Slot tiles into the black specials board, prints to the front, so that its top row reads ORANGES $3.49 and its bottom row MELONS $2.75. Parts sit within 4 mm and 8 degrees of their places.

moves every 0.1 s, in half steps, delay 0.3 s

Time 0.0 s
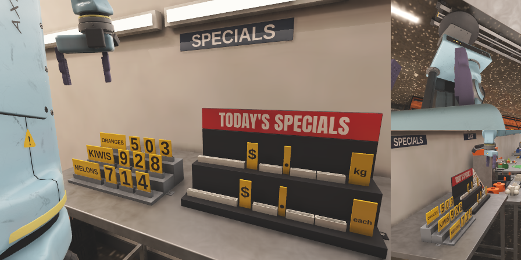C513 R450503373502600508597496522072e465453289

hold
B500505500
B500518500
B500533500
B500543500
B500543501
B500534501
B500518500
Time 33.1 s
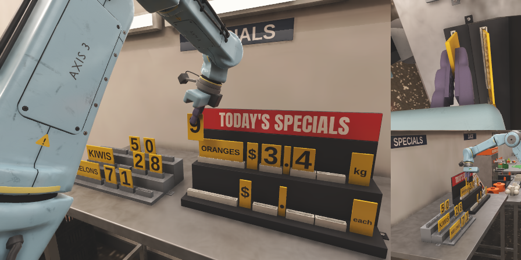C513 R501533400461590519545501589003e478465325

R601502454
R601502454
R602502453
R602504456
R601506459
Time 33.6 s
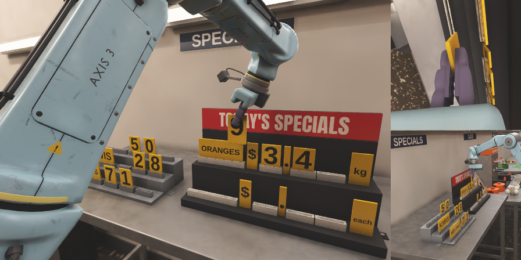C513 R526533388461590519545501589003e491469323

R602510460
R605514463
R603518467502500499500
R592528480
R577534490
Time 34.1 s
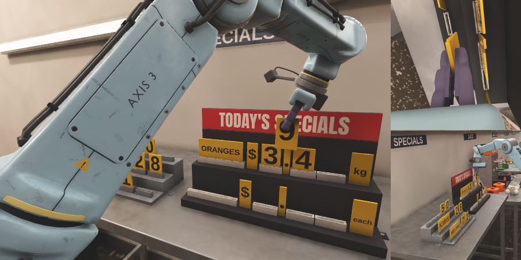C513 R557534375461590519545501589003e508479322

R552536503
R525528507
R506514506
R502504503
hold
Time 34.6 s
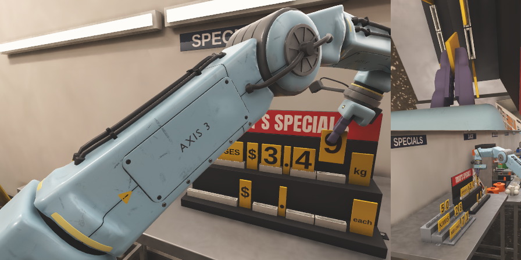C513 R580541370461590519545500589003e527499323

hold
R503506505
R506512510
R505518513
R504520511
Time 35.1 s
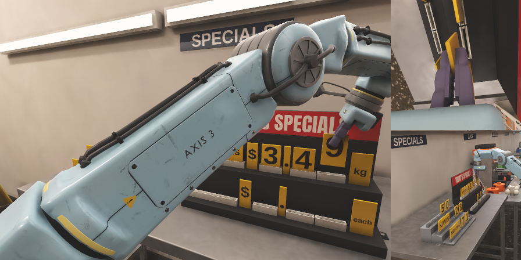C513 R581543371462590520545500589003e528501323

R503522505
R501524502
R500522500
R500524500
R500522500
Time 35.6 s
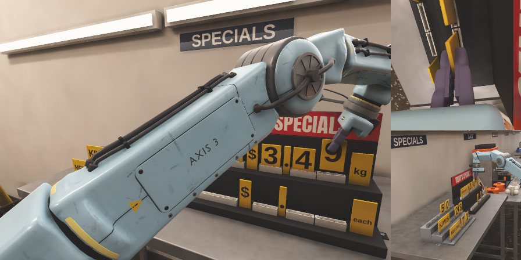C513 R582548374462590519545500589003e530505325

R500516500
hold
hold
hold
R500500500500500500516
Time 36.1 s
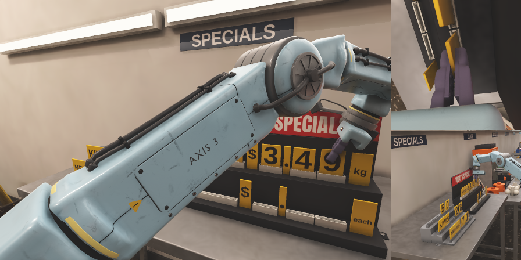C513 R582554374462590520545500589003e529505325

R501500502
R502498503
R502494503
R502484503
R499472503
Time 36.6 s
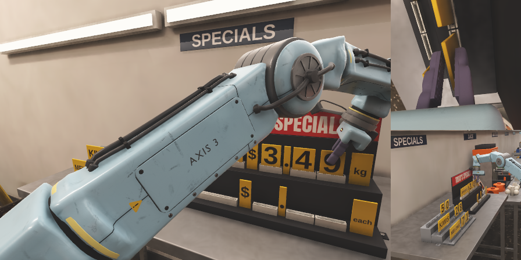C513 R582554374462590520545500589020e530505325

R496452505
R487434505
R464436514
R438446521
R415464528
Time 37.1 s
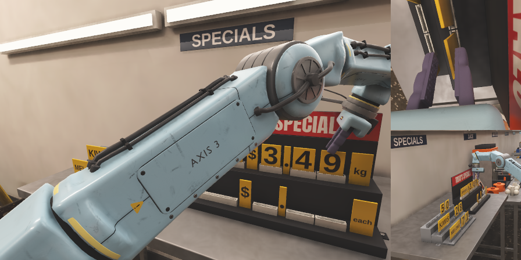C513 R582547375462590520545500589022e530506326

R405478531
R399490532
R395496534
R395502534
R395506534
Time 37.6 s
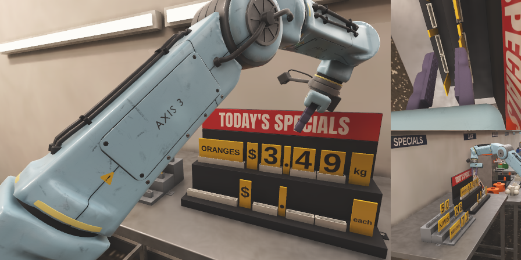C513 R562535382462590520545500589022e515488326

R395508534
R395510534
R395512534
R395514534
R395514534
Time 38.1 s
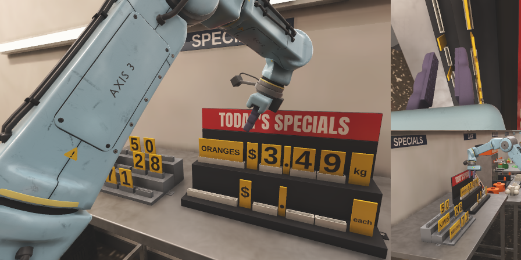C513 R536536390462590520545500589022e495474327

R395516534
R395516534
R396516536
R396516536
R397518533
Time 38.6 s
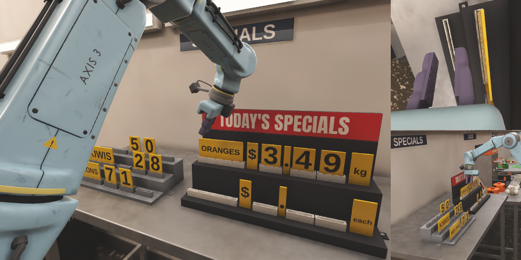C513 R507540400462590519545500589022e480468327

R397520533
R397520533
R397520533
R398520535
R398520535
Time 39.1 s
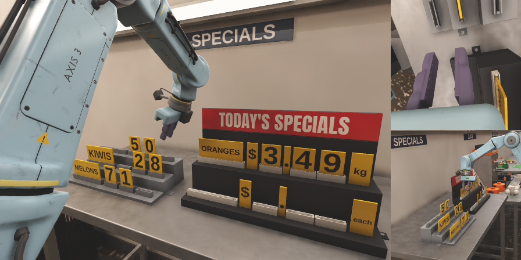C513 R476545410462590519545500589022e469466330

R397520533501500502500
R397520533
R398522535
R396524536
R399524532
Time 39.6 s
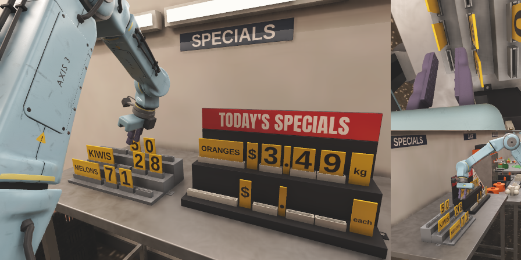C513 R448551419461590519545500589022e458468336

R399526532
R397528533
R400532534
R409536531
R428544523
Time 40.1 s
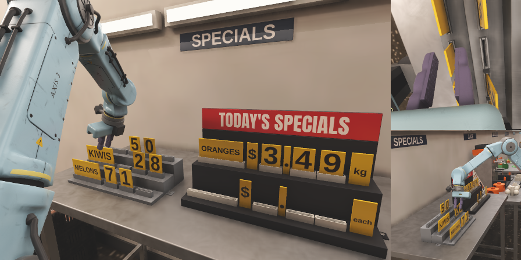C513 R423557428461590520545500589022e446475344

R453550515
R478550506e495526524
R491546500
R501540497
R499530498
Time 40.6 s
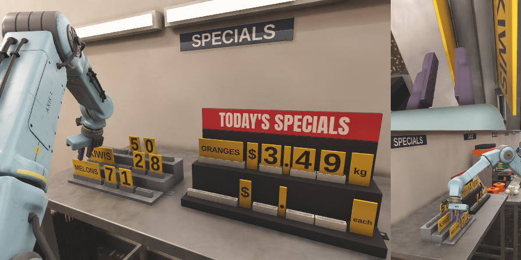C513 R400569435461590520545500589022e434485353

R501518497
hold
hold
hold
R498500497498500501478
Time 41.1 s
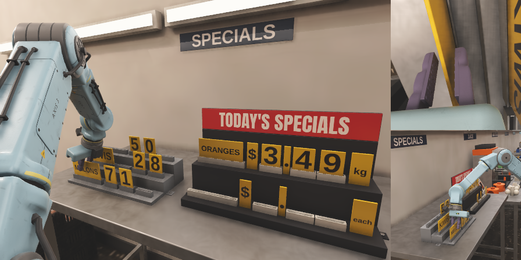C513 R400578434461590520545500589022e434488356

R496500493
R497500495
R499498498
R500488500
R500472500
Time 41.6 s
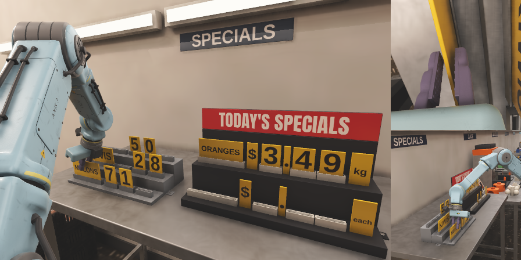C513 R399577433461590519545501589010e434488356

R500448500
R500426500
R503408498
R509408495
R528422489
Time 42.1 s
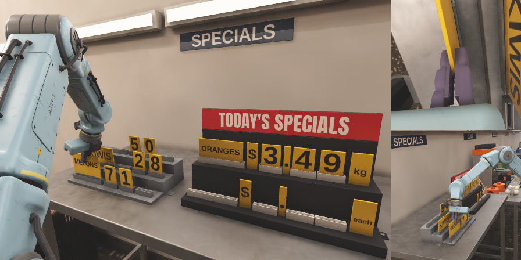C513 R399569433461590519545501589003e434485354

R548436479
R572454468
R587470462
R595484460
R598492458
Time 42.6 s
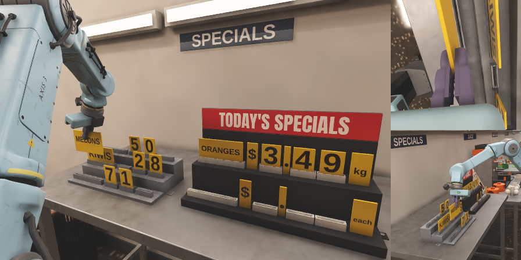C513 R405550431461590519545501589003e437476345

R598496458
R598500458
R595504460
R595508460
R596508459
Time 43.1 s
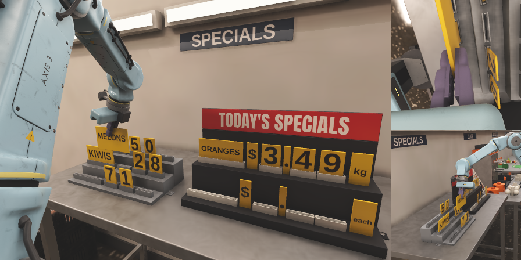C513 R433545419461590519545501589003e450467335

R596510459
R595510460
R598512458
R596514459
R596514459
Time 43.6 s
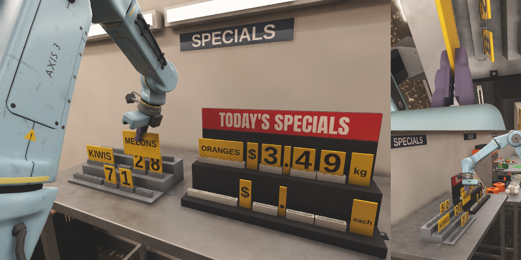C513 R456547409461590519545501589003e460464328

R596518459
R596520459
R595524460
R590526460
R580536466
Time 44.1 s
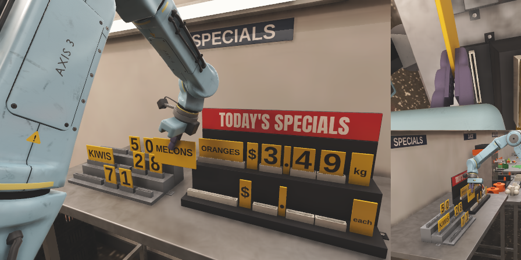C513 R485551396461590519545501589003e470464325

R563542473
R538538485
R517528493
R503516498
hold
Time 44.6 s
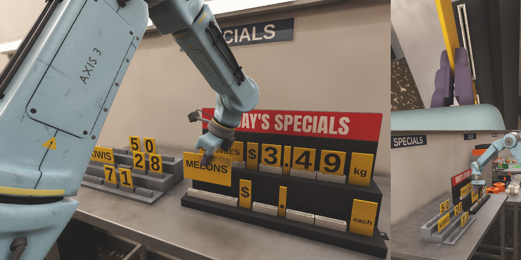C513 R506560387461590519545501589003e481468327

hold
R503506505502500499500
R507512512
R506516515
R503520510
R502522503
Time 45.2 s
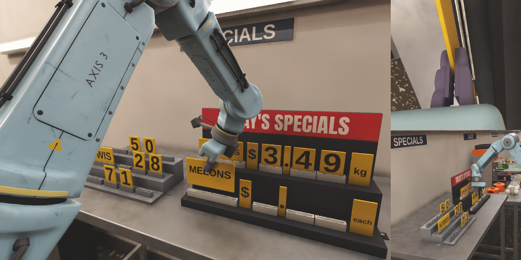C513 R507563387461590519545501589003e484469328

R501522502
R500524500
R500526500
R500522500
R500516500
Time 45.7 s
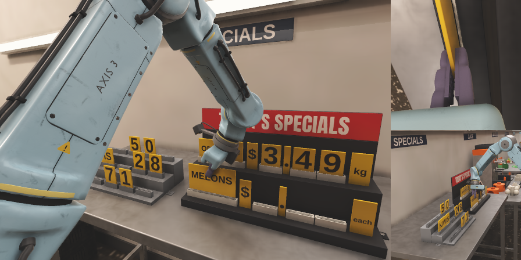C513 R509569389461590520545500589003e486472332

hold
R500502500
hold
hold
R500500500500500500516
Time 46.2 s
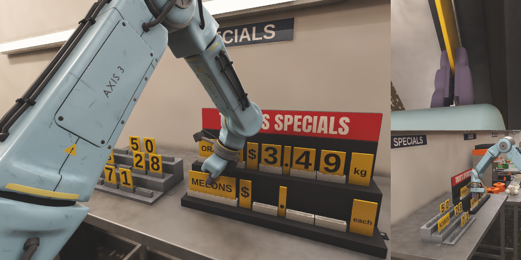C513 R509574389461590520545500589003e487474334

R501498502
R502498503
R502494503
R502484503
R499470503
R496450505
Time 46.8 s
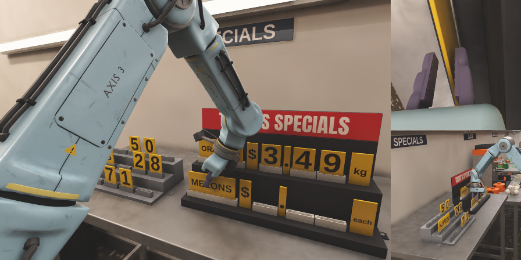C513 R509574390461590520545500589022e487474334

R489436509
R467438523
R444446539
R422460549
R412468555
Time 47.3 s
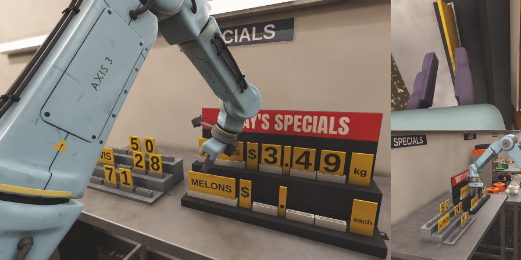C513 R508564391461590520545500589022e484471330

R407478560
R407484560499500498500
R407486560
R406490558
R408496557500500500500
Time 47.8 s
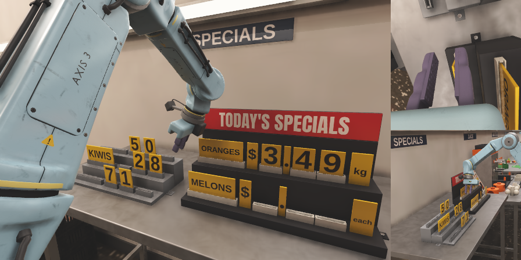C513 R488553404461590519545500589022e473468332

R407500560
R413512557499500498500
R424526548
R447542532
R470554520
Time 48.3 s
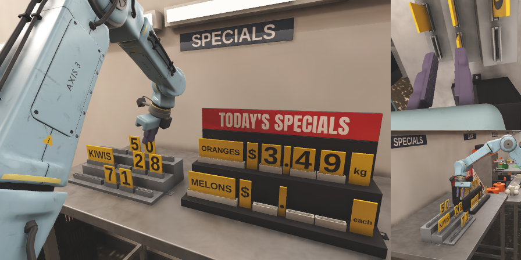C513 R462551420462591519545500589022e462471339

R490554506
R495548499
R500538496
R501530497
hold
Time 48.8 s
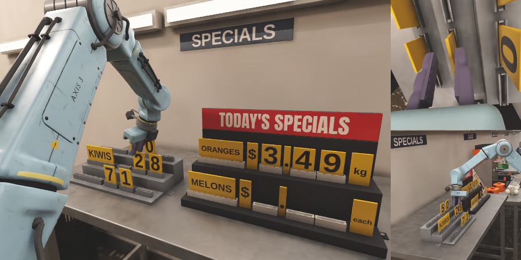C513 R450562428463591518545501589022e457477348

R500504500
hold
hold
R497498495500500500478
R495498491
hold
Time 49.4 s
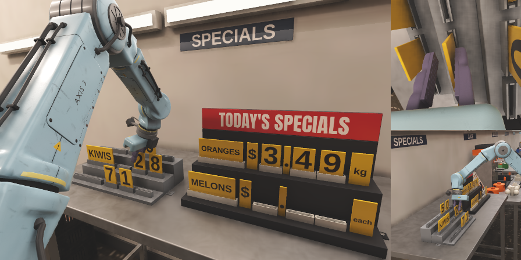C513 R449569428463591518545501589022e457479350

hold
R500488500
R500472500
R500444500
R502420499
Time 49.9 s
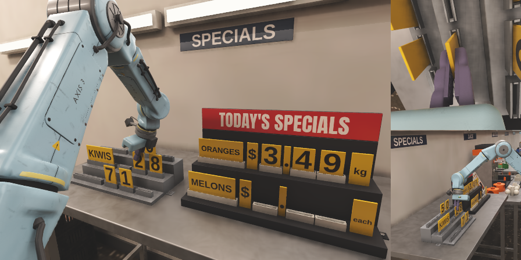C513 R449569426463591518545501589003e457478349

R501404497
R501408495
R511428482
R527446466
R552466450
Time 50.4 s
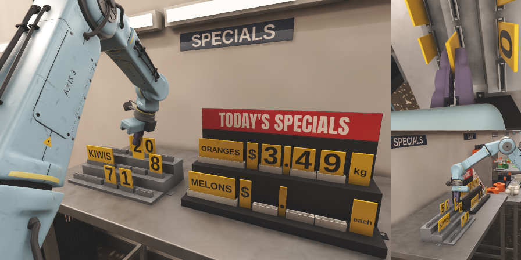C513 R449555426463591519545500589003e456473343

R573484438
R584496434
R587504434
R588510436
R591514437
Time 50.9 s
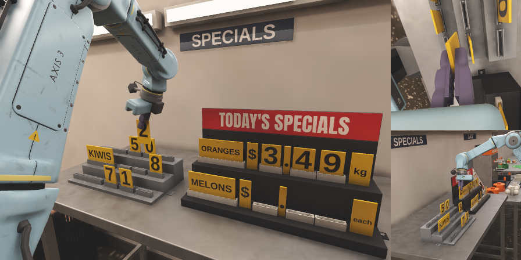C513 R460539416463591519545500589003e459466331

R593516440
R593518440
R591520441
R594520442
R593522445
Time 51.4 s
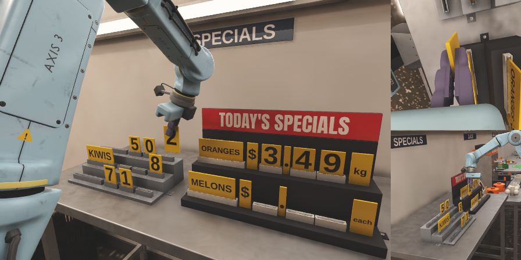C513 R484541398463591519545500589003e468462323

R594524447
R593524449
R593526449500500500500
R594530451
R593536457
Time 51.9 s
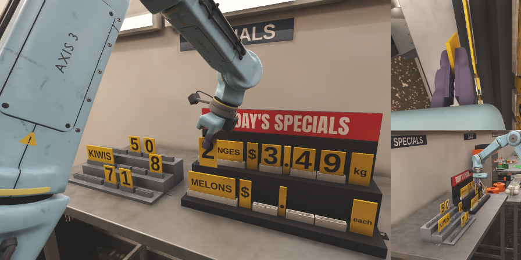C513 R509547383463591518545500589003e478464321

R583544469
R571548480
R544542493
R522532502
R505516504
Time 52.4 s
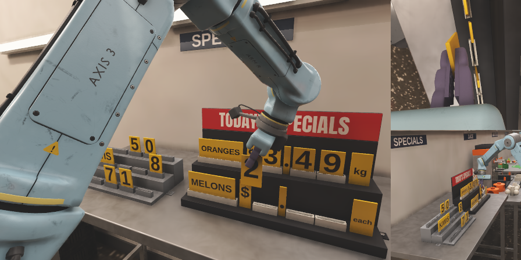C513 R534556371462591518545501589003e493470323

R501506502
R500500500
hold
R501500502
R501506506
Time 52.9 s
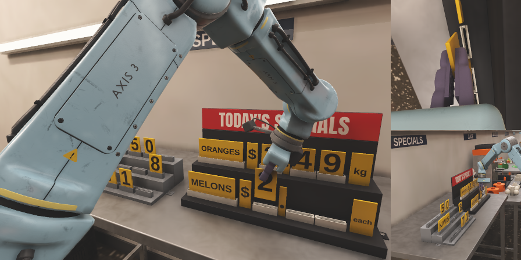C513 R540563370462591518545500589003e499475325

R504512511
R505518513
R506520510
R503520505
R501522502
R500524500
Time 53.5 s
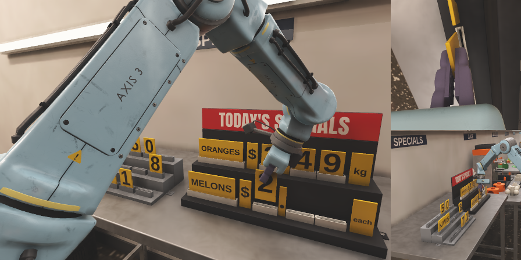C513 R541566372462591518545501589003e500477327

R500526500
R500522500
R500516500
R499508498
hold
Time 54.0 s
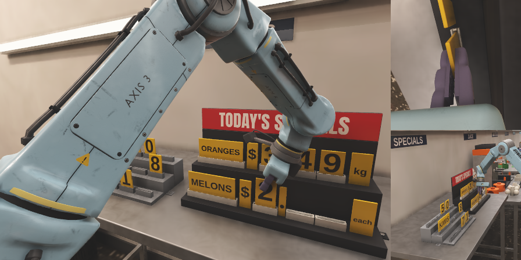C513 R541572373462591518545500589003e502480329

R500500500
hold
R500500500500500500516
R500500500
hold
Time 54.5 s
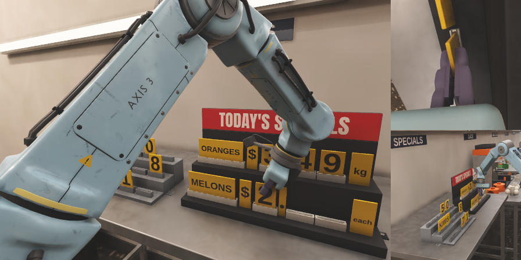C513 R541574373463591519545500589003e503480330

R502498503
R502494503
R502484503
R499472503
R496456505
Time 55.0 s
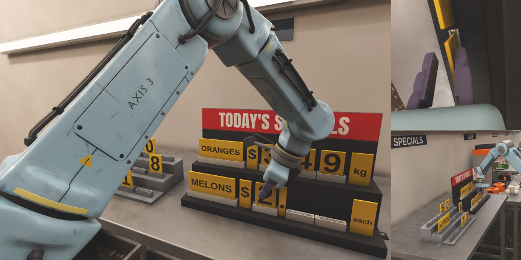C513 R542574373463591519545500589022e503481330

R491444508
R467446514
R442456524
R420470534
R409480538
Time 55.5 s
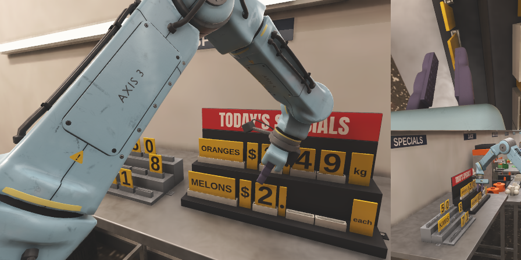C513 R540563375463591519545500589022e500477328

R404488541
R403490539
R404494541
R405496540
R403498539
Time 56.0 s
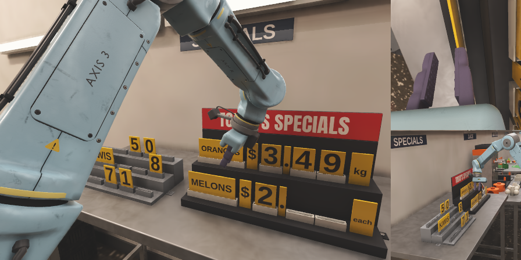C513 R517557384463591519545500589022e486469327

R401498540
R403502539
R404502541
R404502541
R404502541
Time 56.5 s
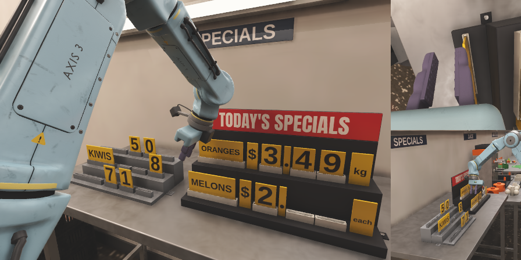C513 R490556395463591519545500589022e473466328

R403504539
R403506539
R403508539499500498500
R402510542
R404512541
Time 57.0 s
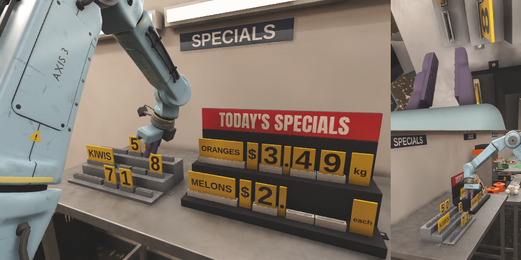C513 R464557406463591518545500589022e462466331

R405516540
R411524537
R420532534
R444544523
R467550512
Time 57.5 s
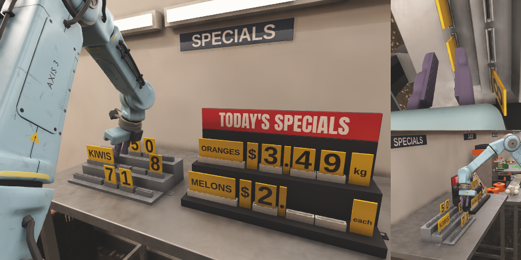C513 R438560417464591518545501589022e451470338

R486550503
R495544499
R500536496
R501528497
R501516497
